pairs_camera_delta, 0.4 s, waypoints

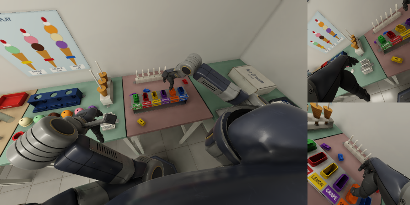R 85 -113 642, -2 58 81, -42 -74 52, 38, tips 15 10 124, 15 83 125, 6 44 73, -10 40 64, -21 39 56. L -217 97 417, 0 58 82, 36 76 -54, 96, tips 15 12 123, 21 -106 124, 4 -106 125, -13 -107 122, -28 -104 102. Base. Camera 1421, 0 -57 -82

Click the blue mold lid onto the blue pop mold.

R: position x=-84 y=-21 z=+40 rotation rx=+0.6 ry=-14.5 rz=-21.6 grip=+1 thumb thumb_x=+0 thumb_y=+0 thumb_z=+0 index index_x=+0 index_y=+0 index_z=+0 middle middle_x=+0 middle_y=+0 middle_z=+1 ring ring_x=+0 ring_y=+0 ring_z=+2 little little_x=+0 little_y=+0 little_z=+3 | L: position x=+0 y=+0 z=+0 rotation rx=-0.1 ry=+0.0 rz=+0.0 | base forward=+0 left=+0 turn_left=+0.0
